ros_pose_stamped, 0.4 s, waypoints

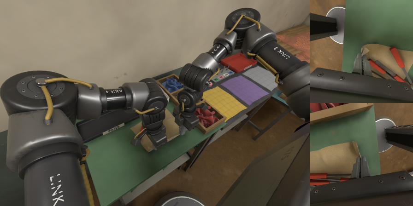R 377 -151 52, -13 6 -99, -99 8 13, 2. L 392 -8 53, -14 -4 -99, 99 -9 -14, 2. Base. Camera 198 175 615, 52 -43 -74, -60 -80 5
right_pose: {position: {x: 0.3766, y: -0.1513, z: 0.0518}, orientation: {x: 0.675, y: -0.734, z: -0.068, w: 0.026}}
right_gripper: {position: 0.0015}
left_pose: {position: {x: 0.3917, y: -0.0082, z: 0.0532}, orientation: {x: -0.737, y: -0.672, z: 0.066, w: 0.032}}
left_gripper: {position: 0.0019}
base: {forward: 0.0000, left: 0.0000, turn_left: 0.000}

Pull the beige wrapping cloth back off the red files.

right_pose: {position: {x: 0.3566, y: -0.1498, z: 0.0437}, orientation: {x: 0.677, y: -0.735, z: -0.009, w: -0.022}}
right_gripper: {position: 0.0001}
left_pose: {position: {x: 0.3728, y: -0.0057, z: 0.0449}, orientation: {x: -0.740, y: -0.672, z: 0.013, w: -0.021}}
left_gripper: {position: 0.0004}
base: {forward: 0.0001, left: 0.0000, turn_left: 0.000}
